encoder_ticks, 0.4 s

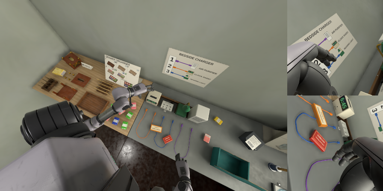R joints -28 14 106 48 -42 -87, 306 -268 123, 39 -14 -91, 44 89 5, 76, tips 15 2 124, 25 92 125, 5 92 125, -11 40 67, -27 38 60. L joints -25 13 134 16 -45 -3, 408 267 364, 43 -9 -90, -88 19 -44, 96, tips 15 12 123, 26 -105 124, 5 -106 125, -11 -40 66, -27 -37 60. Torso joints 742. Base. Camera 198 46 1011, 26 31 -91, 77 -64 0
1724,2203,3253,2592,1571,1060,76,15,2,124,25,92,125,5,92,125,-11,40,67,-27,38,60,1761,2199,3577,2225,1535,2014,96,15,12,123,26,-105,124,5,-106,125,-11,-40,66,-27,-37,60,742,0,0,2048

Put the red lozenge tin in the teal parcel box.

1724,2206,3253,2597,1572,1059,76,15,1,124,25,92,125,5,92,125,-11,40,67,-27,37,60,1763,2193,3577,2222,1532,2009,96,15,12,123,26,-105,124,5,-106,125,-11,-39,67,-27,-38,59,742,-28,39,2140
